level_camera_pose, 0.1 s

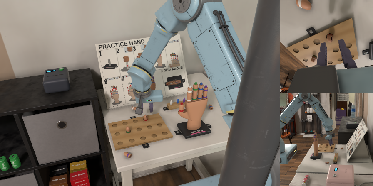R -4 547 782, 0 98 17, 100 -2 7, 28. Base. Camera 608, -2 51 86, 100 3 0
R499637445500598517600498507028 B500500500

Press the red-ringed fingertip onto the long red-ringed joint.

R499638445499598518599499512028
